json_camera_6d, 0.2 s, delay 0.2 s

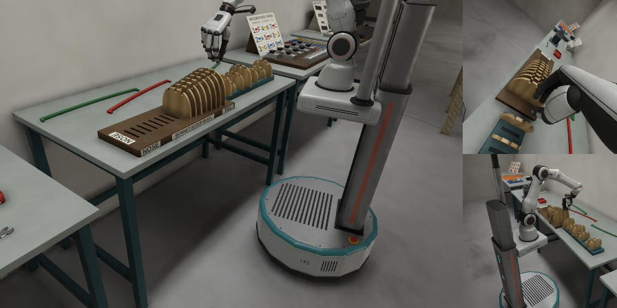R -61 -444 1452, -7 85 52, -55 40 -73, 18, tips 21 47 177, 34 87 178, 9 86 178, -14 57 94, -30 55 85. Base. Camera 1381, 6 -86 -51
{"arm": {"position": [-0.061, -0.444, 1.452], "rotation": [0.830, 0.338, -0.443, -0.553, 0.399, -0.731], "gripper": 0.018, "thumb": [0.021, 0.047, 0.177], "index": [0.034, 0.087, 0.178], "middle": [0.009, 0.086, 0.178], "ring": [-0.014, 0.057, 0.094], "little": [-0.030, 0.055, 0.085]}, "base": [0.000, 0.000, 0.000]}

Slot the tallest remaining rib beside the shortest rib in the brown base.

{"arm": {"position": [-0.008, -0.474, 1.533], "rotation": [0.831, 0.332, -0.445, -0.553, 0.411, -0.725], "gripper": 0.018, "thumb": [0.021, 0.047, 0.177], "index": [0.034, 0.087, 0.178], "middle": [0.009, 0.086, 0.178], "ring": [-0.014, 0.058, 0.094], "little": [-0.029, 0.055, 0.085]}, "base": [0.000, 0.000, 0.000]}
